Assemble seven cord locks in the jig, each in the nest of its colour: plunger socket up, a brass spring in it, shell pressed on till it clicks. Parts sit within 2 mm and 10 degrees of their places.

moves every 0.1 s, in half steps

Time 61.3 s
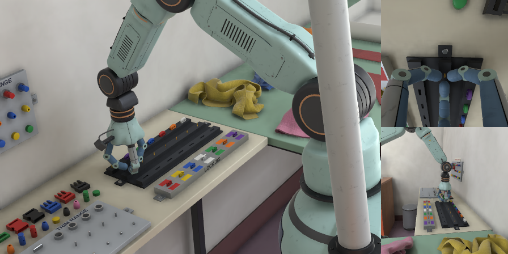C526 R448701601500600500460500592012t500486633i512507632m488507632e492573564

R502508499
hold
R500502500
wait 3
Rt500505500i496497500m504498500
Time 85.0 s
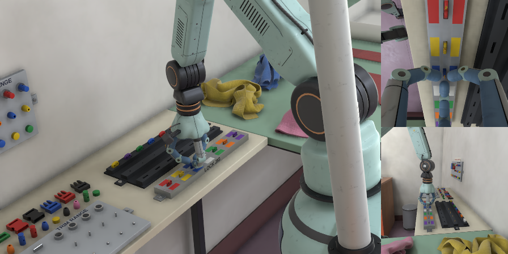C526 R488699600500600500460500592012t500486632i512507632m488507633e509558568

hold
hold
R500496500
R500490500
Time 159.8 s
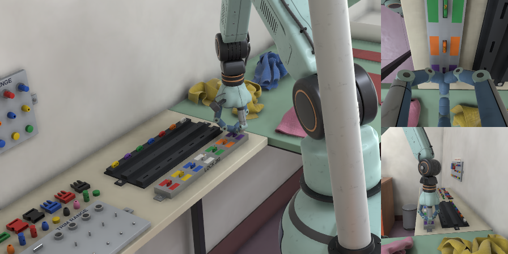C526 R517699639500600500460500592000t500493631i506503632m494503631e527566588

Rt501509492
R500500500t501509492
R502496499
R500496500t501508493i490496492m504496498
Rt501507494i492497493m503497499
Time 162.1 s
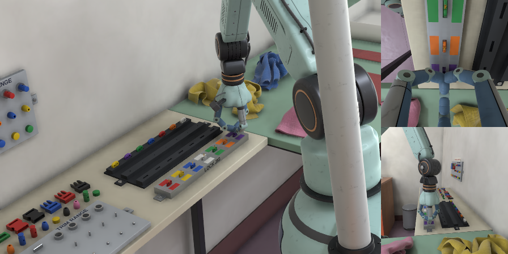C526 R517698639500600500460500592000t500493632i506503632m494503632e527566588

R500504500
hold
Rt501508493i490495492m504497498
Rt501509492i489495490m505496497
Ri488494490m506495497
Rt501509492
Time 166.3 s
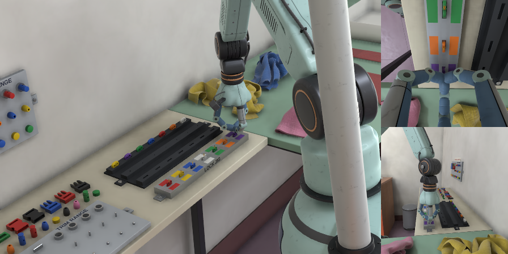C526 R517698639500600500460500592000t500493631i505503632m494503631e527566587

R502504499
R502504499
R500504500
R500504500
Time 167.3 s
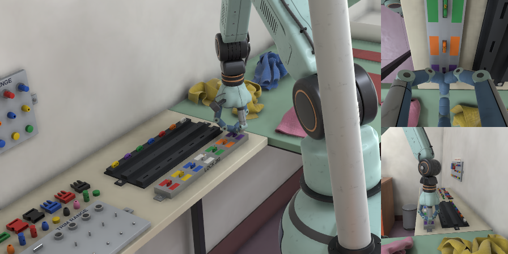C526 R517699639500600500460500592000t500493631i505503632m494503631e527566588

R502496499
R500496500t500507494i491496493m503498499
hold
R498502501
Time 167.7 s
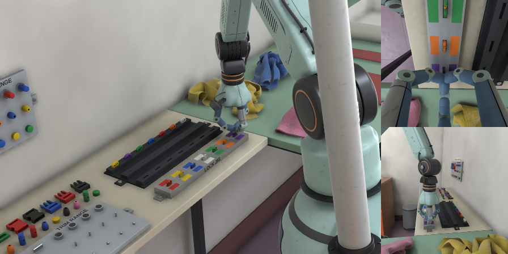C526 R517698639500600500460500592000t500493631i505503632m494503631e527566587

R501504502
R500504500
R500504500
hold
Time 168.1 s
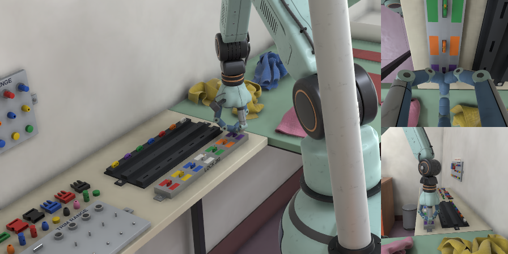C526 R517699639500600500460500592000t500493631i505503632m494503631e527566588

Rt500508493i490495492m504497499
Ri489494491m506496498
Rt500509492i488494489m507496497
hold
R500498500
R500496500
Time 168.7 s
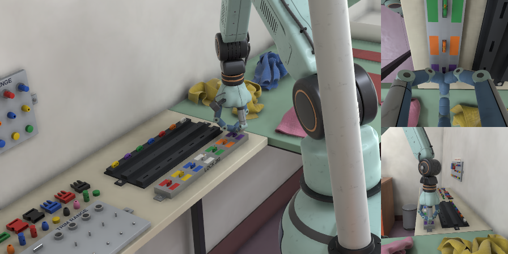C526 R517698639500600500460500592000t500493631i505503632m494503631e527566588

R500496500t500508493i489495491m505497499
R498496501t500507494i491496493m503498499
R498498501
R502502499
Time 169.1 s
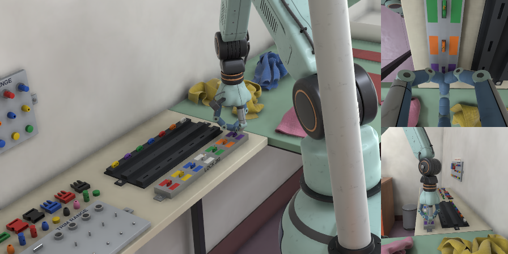C526 R517698639500600500460500592000t500493631i505503632m494503631e527566587

R502504499
R500504500
R500504500
R500504500
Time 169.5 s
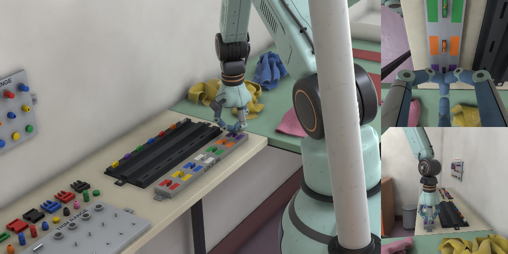C526 R517699639500600500460500592000t500493631i505503632m494503631e527566588

hold
Rt500508493i490495492m504497499
Rt500509492i489494490m506496498
Ri488494489m507496497
hold
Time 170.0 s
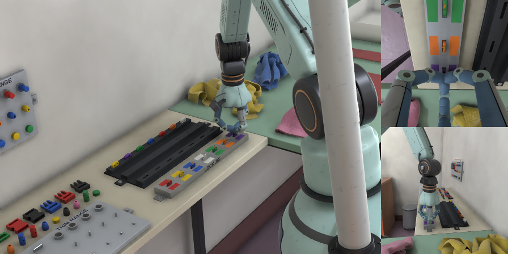C526 R517699639500600500460500592000t500493631i505503632m494503631e527566588

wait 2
R500500500
R502496499
R502492499i489495491m505497499
R500492500t500507494i491496493m504498499
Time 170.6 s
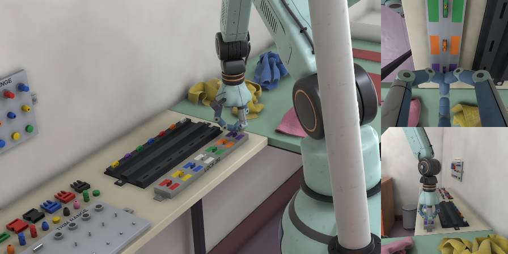C526 R517698639500600500460500592000t500493631i505503632m494503631e527566587

hold
R501498502m506496496
hold
hold
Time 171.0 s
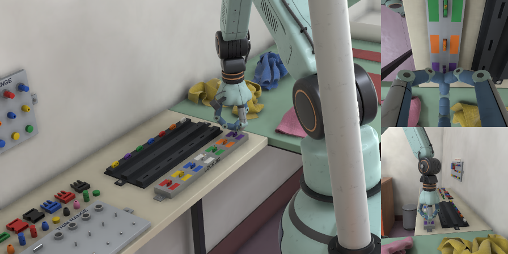C526 R517697639500600500460500592000t500493631i505503632m494503631e528565587

R497500499
R496500495
R496502495
R499504498
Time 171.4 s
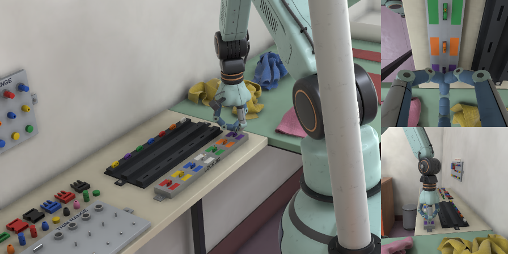C526 R517697638500600500460500592000t500493631i505503632m494503631e527565587

R500506500
R500508500
R499508498t500506495i492496494m507496495
R499506498
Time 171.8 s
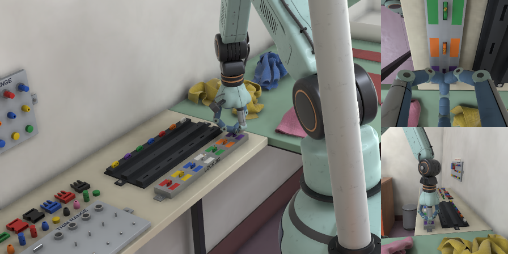C526 R517699638500600500460500592000t500493631i505503632m494503631e527566587

hold
hold
hold
Rt500503497i496498497m504498497
Rt500501500i499500500m501500500
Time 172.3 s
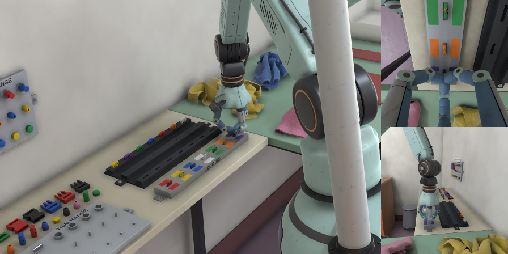C526 R517699638500600500460500592000t500493631i506503632m494503631e527566588

Rt500498500i502501500m498501500
Rt500496500i503502500m496502500
Rt500490500i509505499m491505500
Rt500490501i509506500m491505501
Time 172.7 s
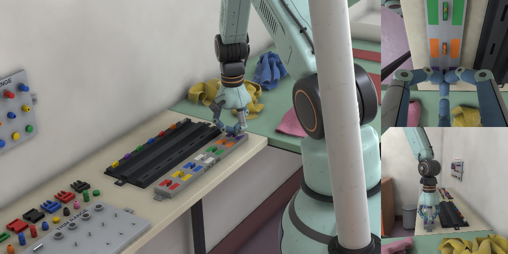C526 R517699638500600500460500592006t500488632i509505632m490505631e527566588

Rt500494501i507504501m494504501
Ri503502501
hold
hold
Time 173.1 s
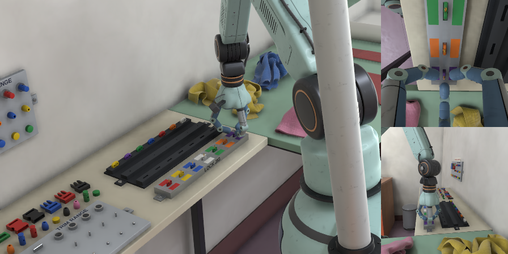C526 R517699638500600500460500592020t500482633i516509633m485509632e527566588

hold
hold
hold
R500494500
R500488500
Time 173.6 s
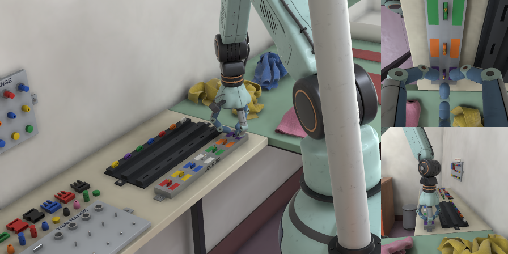C526 R517699638500600500460500592020t500482633i516509633m484509632e527566587

R499484503
R494484506503500497500
R482486516507498496500
R467490527507498496500
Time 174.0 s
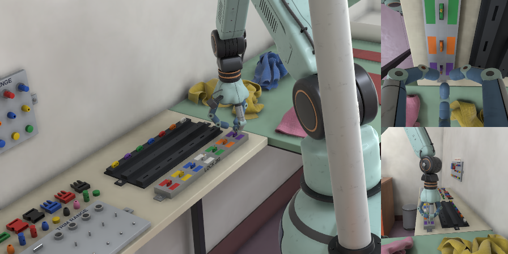C526 R515695640502600503459498591020t500482633i516509633m484509632e526564586

R450494543506500494500
R438498555506500494500
R428500564509498495500
R423502568509498495500
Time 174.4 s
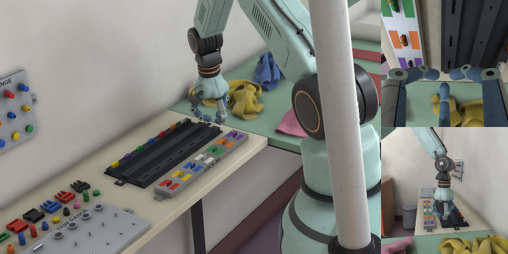C526 R502695652506600508458495591020t500482633i516509633m484509632e519572588

R424504566509498495500
R429506562509498495500
R441510552509498495500
R454516540507498496500
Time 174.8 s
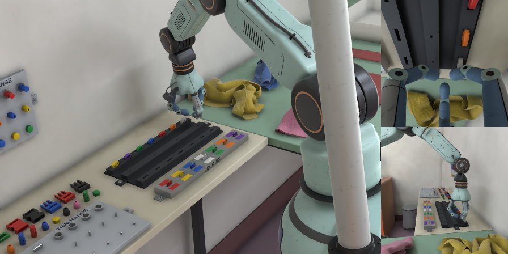C526 R487696665510599513457492590020t500482633i516509633m484509632e512586592

R472520524508500498500
R485522513506500498500
R493518504
R498514501
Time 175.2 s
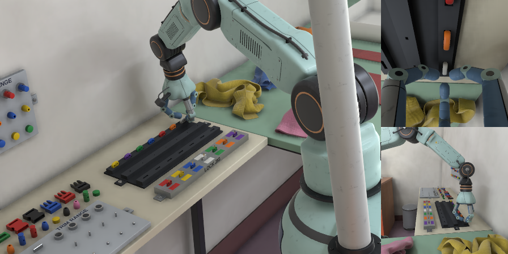C526 R482700669512598516457490590020t500482633i516509633m484509632e510593593

R502508499
R502506499
hold
hold
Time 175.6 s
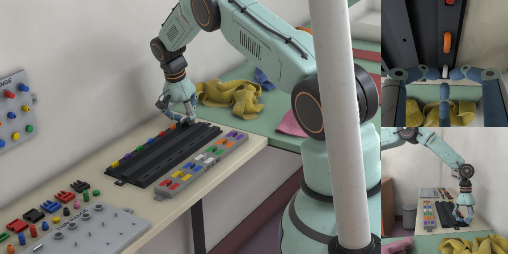C526 R483702669512598517457490590020t500482633i516509633m484509632e510594593

hold
Rt500506500i496498500m504498500
hold
Ri496497500m504498500
Rt500504500i496497500m504497500
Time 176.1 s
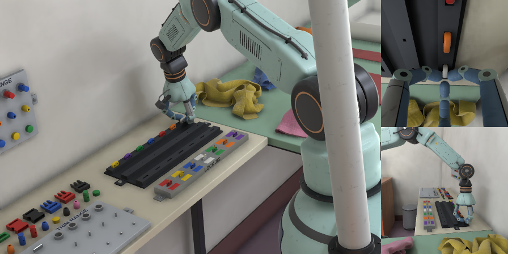C526 R483702669512598517457490590011t500488633i512507633m488507632e510594593

Rt500504500i496497500m504497500
Rt500499500i499500500m504497500
Ri500500499m504498500
Rt500499499m504498500
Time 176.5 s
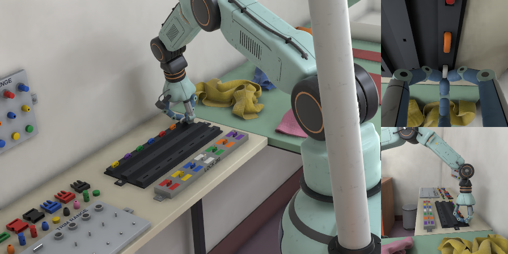C526 R483702668512598517457490590007t500487633i511507633m493504633e510594593

Rm504498500
Rt500502499i498499499m501500499
hold
Ri498498499
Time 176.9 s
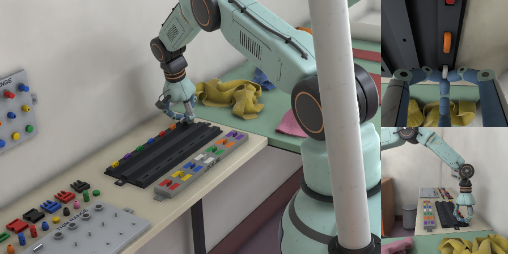C526 R483702669512598517457490590005t500488632i510507632m495504632e510594593

Rm499500500
hold
hold
R500492500
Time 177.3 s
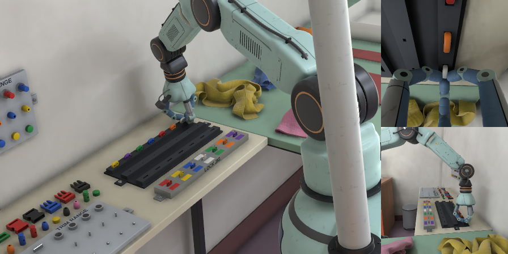C526 R483702668512598517457490590005t500488632i510507633m494503632e510594593

R500480500
R501472497
R502470493
R507476475
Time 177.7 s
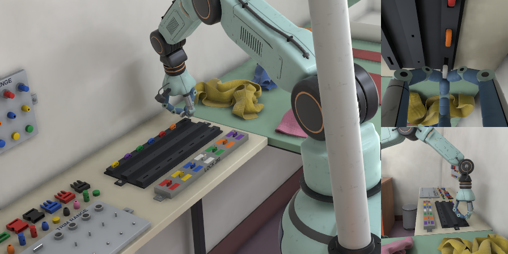C526 R483696667512598517457490589005t500488632i510507633m494503632e510590592

R511482455
R516490432
R521498414
R523500400
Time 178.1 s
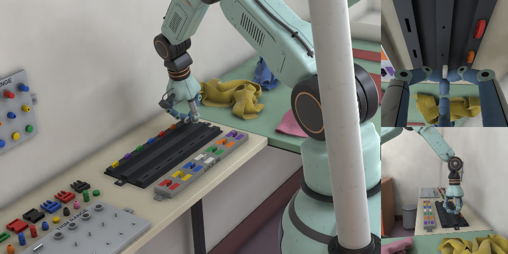C526 R487694651512598517456489589005t500488632i510507633m494503632e510576585

R525500398
R524500396
R524502396
R525502400
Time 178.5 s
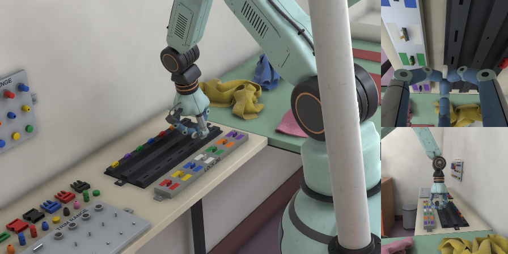C526 R493694628512598517456489589005t500488632i510507633m494503632e511563575

R523504407
R518504425
R514506445
R509506470
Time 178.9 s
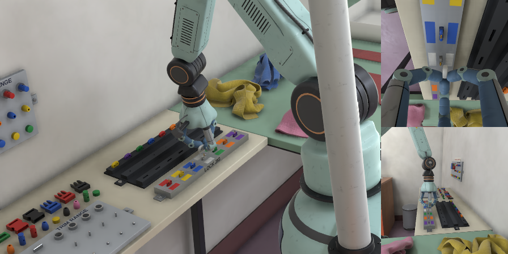C526 R497695613512598517456490589005t500488632i510507633m494503632e511557568

R503504489
R501502496500500500500
hold
R500500500
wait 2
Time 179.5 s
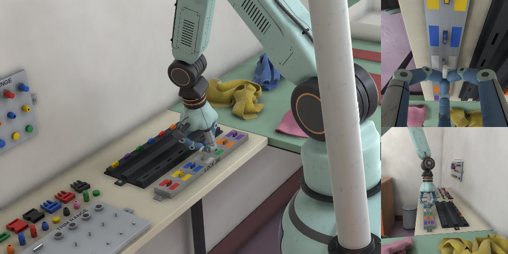C526 R497695612512598517457489589005t500488632i510507633m494503632e511557568

R502500499
R504502501
R504504501
R502506499
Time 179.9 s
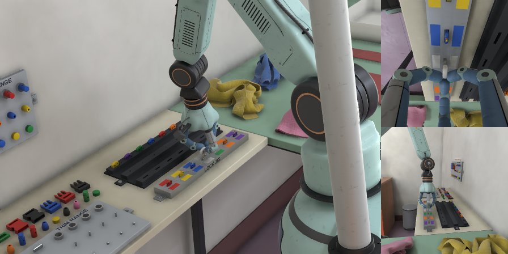C526 R497696612512598517457490589005t500488632i510507633m494503632e511557568

R500506500
R498506501
R498506501
R500506500
